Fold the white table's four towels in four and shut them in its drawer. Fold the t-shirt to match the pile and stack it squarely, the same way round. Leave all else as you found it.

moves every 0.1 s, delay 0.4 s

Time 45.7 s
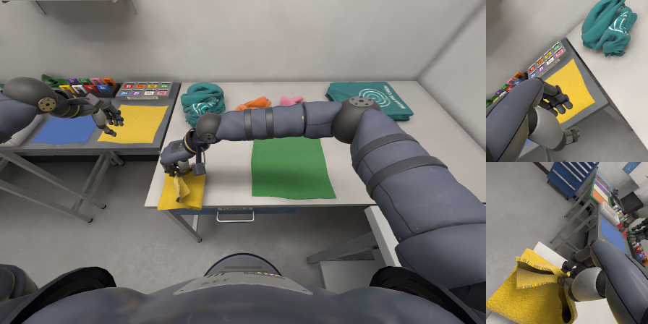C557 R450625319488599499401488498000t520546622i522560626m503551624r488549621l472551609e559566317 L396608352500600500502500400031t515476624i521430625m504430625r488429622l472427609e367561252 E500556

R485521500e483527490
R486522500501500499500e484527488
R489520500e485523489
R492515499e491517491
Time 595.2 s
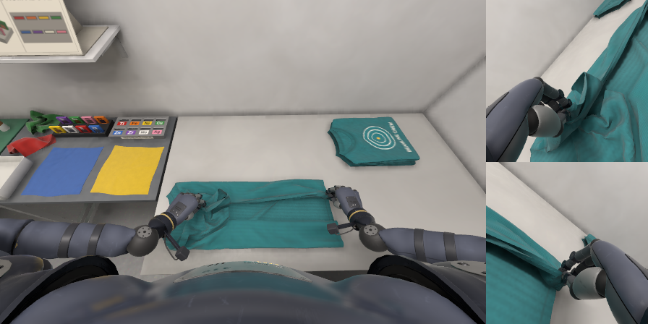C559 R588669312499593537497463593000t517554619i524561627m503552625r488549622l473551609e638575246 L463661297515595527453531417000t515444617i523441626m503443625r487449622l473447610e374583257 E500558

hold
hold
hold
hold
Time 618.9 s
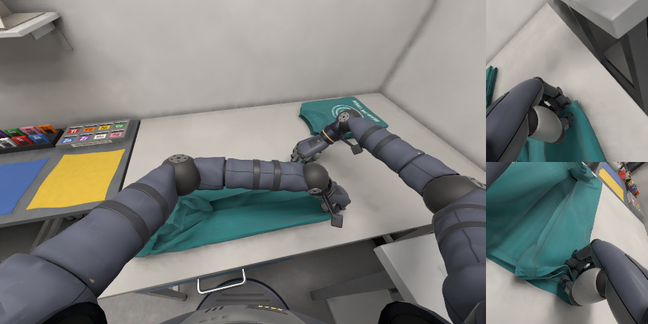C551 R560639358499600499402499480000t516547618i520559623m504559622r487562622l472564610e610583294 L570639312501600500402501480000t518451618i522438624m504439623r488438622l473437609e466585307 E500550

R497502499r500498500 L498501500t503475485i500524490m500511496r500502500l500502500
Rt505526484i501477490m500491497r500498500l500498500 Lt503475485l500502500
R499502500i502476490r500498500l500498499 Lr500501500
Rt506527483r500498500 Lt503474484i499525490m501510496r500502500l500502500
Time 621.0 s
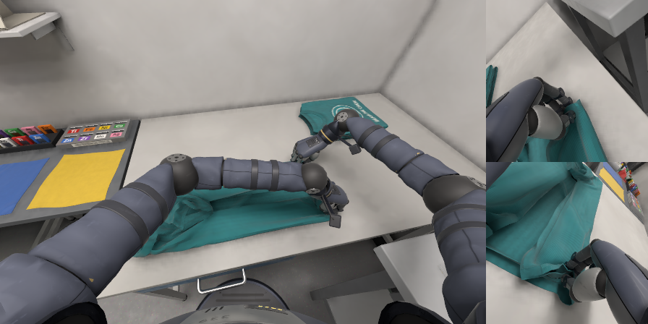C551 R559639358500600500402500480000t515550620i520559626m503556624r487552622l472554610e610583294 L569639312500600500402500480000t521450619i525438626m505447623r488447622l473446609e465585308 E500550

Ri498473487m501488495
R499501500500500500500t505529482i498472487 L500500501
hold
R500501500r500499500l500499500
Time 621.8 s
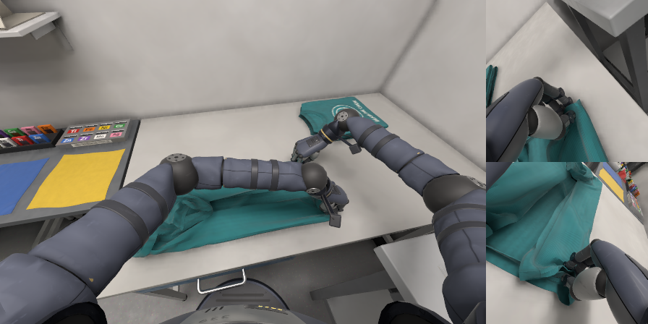C551 R559639358499600500402499479000t515551620i522559627m503557626r487550622l473552609e610583294 L569639312500600500402500480000t521450619i525438626m505447623r488448622l473446609e465585307 E500550

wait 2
R496494500 L497494499
R493487500 L494486497
R492483500 L492482497t500473482
R492482499 L492483497
R492482499 L492484497
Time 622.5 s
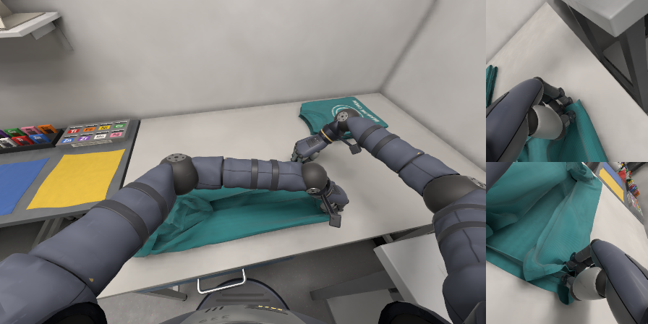C551 R558638357499600500402499480000t515551620i522559627m503557626r487549622l473551609e610583294 L568638312500600500402500480000t521450619i525438626m505447623r488448622l473446609e465585308 E500550

R493484499 L493484498
R496490500 L496490499
hold
hold
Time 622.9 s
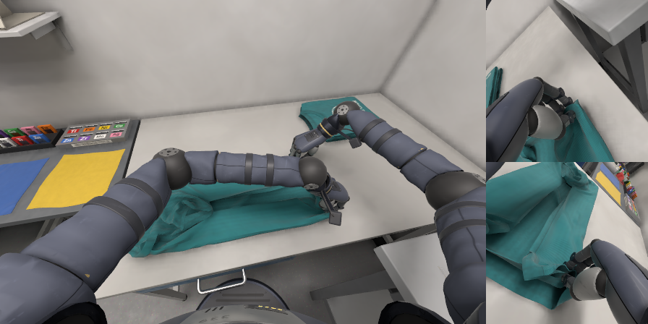C551 R555631357499600500402500479000t515551620i522559627m503557626r487549622l473551609e610581294 L566632310500600500402500480000t521450619i525438626m505447623r488448622l473446609e462582309 E500550

hold
hold
hold
hold
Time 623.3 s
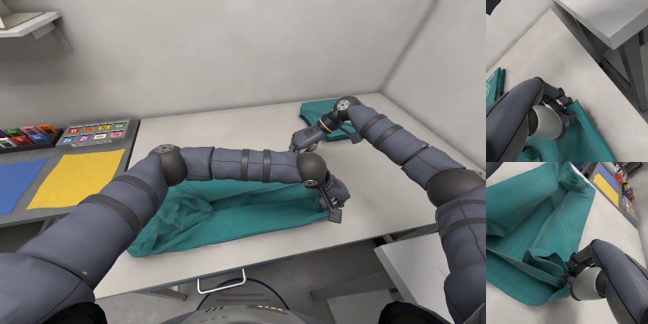C551 R554628357499600500402500480000t515551620i522559627m503557626r487549622l473551609e610580295 L564628310500600500402500480000t521450619i525438626m505447623r488448622l473446609e460581310 E500550

hold
hold
hold
hold
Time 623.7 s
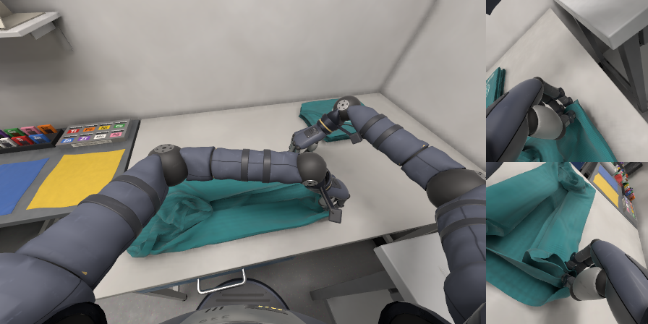C551 R554628357499600500402499480000t515551620i522559627m503557626r487549622l473551609e610580295 L564628310500600500402500480000t521450619i525438626m505447623r488448622l473446609e460581310 E500550

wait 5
R496494499 L495494499
R491488498 L491488498
R486483497 L486483497
R483479496 L483479496
R482477497 L481477496
R482478497e497490506 L481478496e483486505
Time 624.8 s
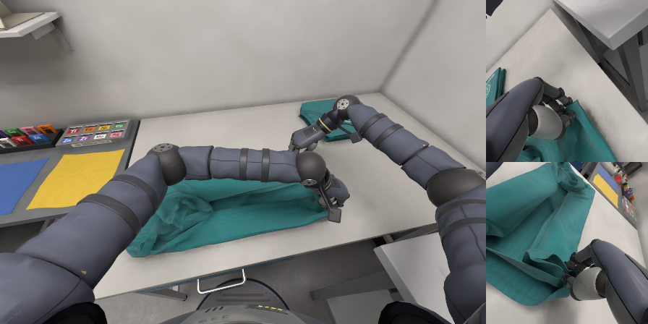C551 R552626357499600500402499480000t515551620i522559627m503557626r487549622l473551609e610580295 L563627310500600500402500480000t521450619i525438626m505447623r488448622l473446609e459580310 E500550

R482478496 L481478496
R482478496 L482478496
R481479496 L481479496
R481479497 L481479496
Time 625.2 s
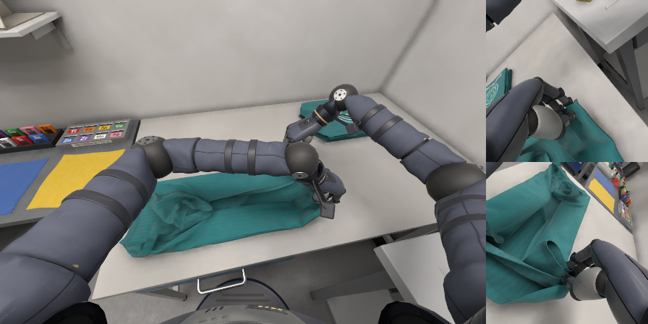C551 R545617355499600500402500480000t515551620i522559627m503557626r487549622l473551609e609577297 L556618308500600500402500480000t521450619i525438626m505447623r488448622l473446609e453576312 E500550

R480479497 L480479496
R480479496 L480480496
R480480496 L480480496
R480480496 L480480496
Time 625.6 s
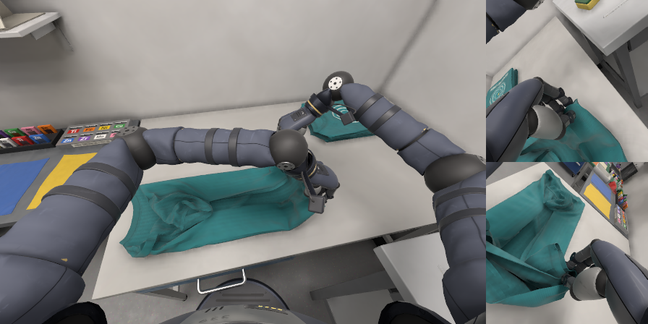C551 R537608354499600500402500480000t515551620i522559627m503557626r487549622l473551609e607574300 L547608306500600500402500480000t521450619i525438626m505447623r488448622l473446609e445571314 E500550

R480480496 L479480496
R480480496 L479481496
R479481495e489488509 L479481496
R479481496 L479481496
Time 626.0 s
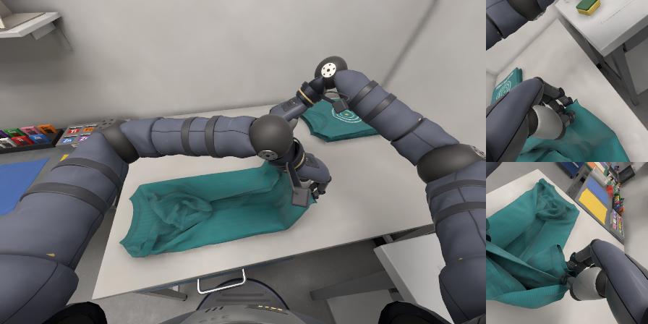C551 R529599352499600500402500480000t515551620i522559627m503557626r487549622l473551609e603571303 L539599304500600500402500480000t521450619i525438626m505447623r488448622l473446609e438567314 E500550

R478481496 L479481496
R478481496 L478481496e479488496
R478481496 L478482495e481487495
R477482495 L478482495
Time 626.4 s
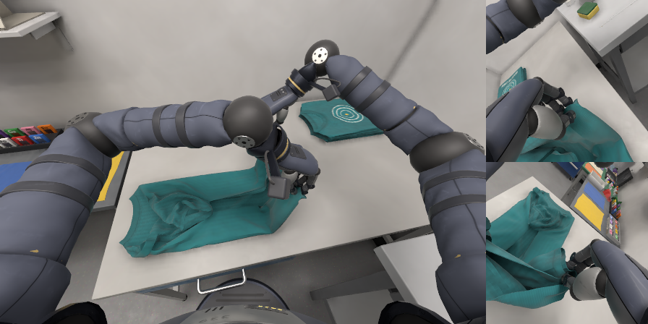C551 R520590350500600500402500479000t515551620i522559627m503557626r487549622l473551609e598566307 L529591302500600500402500480000t521450619i525438626m505447623r488448622l473446609e430562313 E500550

R477482495 L478482496
R478483496 L478483496
R482487497 L482486496
R488491497 L488491497
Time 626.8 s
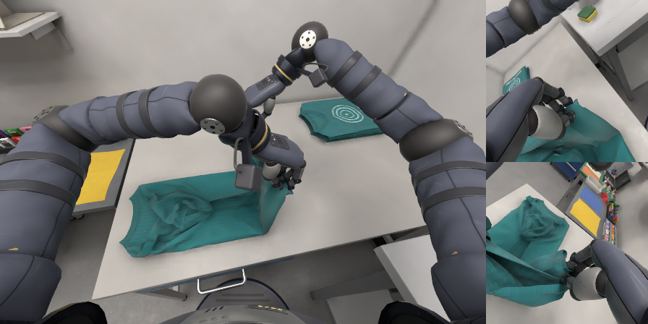C551 R510582348500600500402500480000t515551620i522559627m503557626r487549622l473551609e592562310 L520583300500600500402500480000t521450619i525438626m505447623r488448622l473446609e421557311 E500550

R495495498 L495496499
hold
L501500500
hold
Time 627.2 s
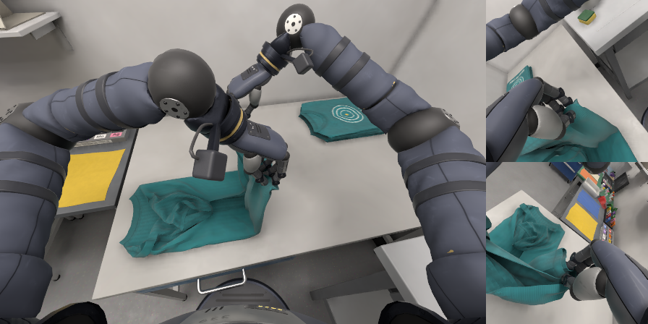C551 R501576346500600500402500480000t515551620i522559627m503557626r487549622l473551609e585558313 L511576299500600500402500480000t521450619i525438626m505447623r488448622l473446609e414554308 E500550

hold
hold
R500500500
hold
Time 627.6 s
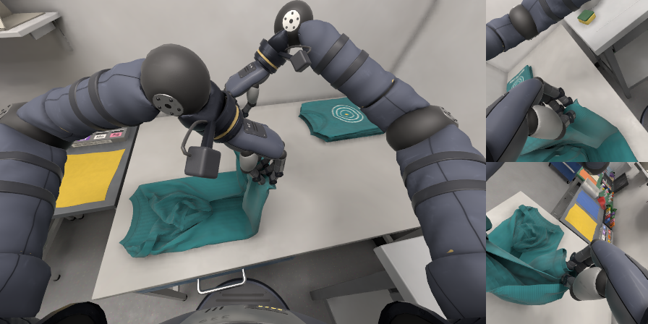C551 R500575346499600500402499480000t515551620i522559627m503557626r487549622l473551609e584557314 L510575298500600500402500480000t521450619i525438626m505447623r488448622l473446609e412554308 E500550

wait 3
R491498498 L491498498
R483496497 L483497496
R478496496 L478496496
R478496495 L478495496
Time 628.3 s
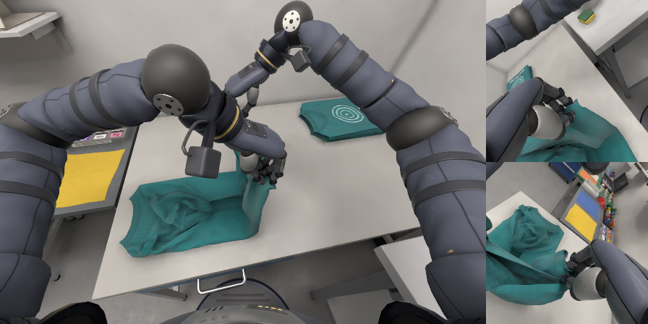C551 R501575346499600500402499480000t515551620i522559627m503557626r487549622l473551609e584557314 L510575298500600500402500480000t521450619i525438626m505447623r488448622l473446609e412554308 E500550

R480496496e486493504 L479496496
R482496497e487493503 L482497496
R489497497 L489498498
R496499499
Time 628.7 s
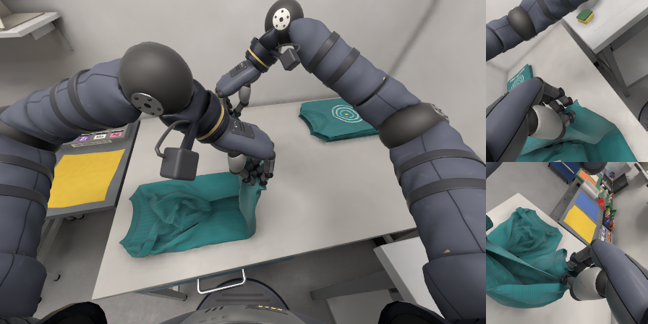C551 R494574345499600500402499479000t515551620i522559627m503557626r487549622l473551609e579556315 L504574297500600500402500480000t521450619i525438626m505447623r488448622l473446609e406554305 E500550

hold
hold
hold
hold
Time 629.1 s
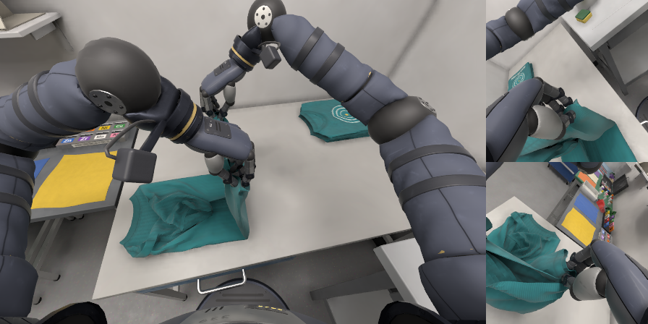C551 R487573343500600500402500479000t515551620i522559627m503557626r487549622l473551609e574554316 L497573296500600500402500480000t521450619i525438626m505447623r488448622l473446609e399555300 E500550

hold
R500500499
hold
hold
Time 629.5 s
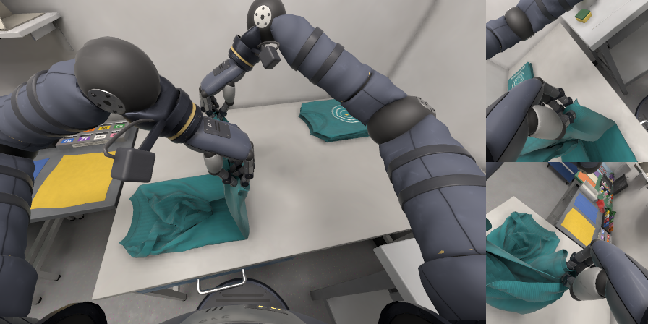C551 R487573343499600500402499480000t515551620i522559627m503557626r487549622l473551609e574554316 L497573296500600500402500480000t521450619i525438626m505447623r488448622l473446609e399555300 E500550

hold
hold
hold
hold
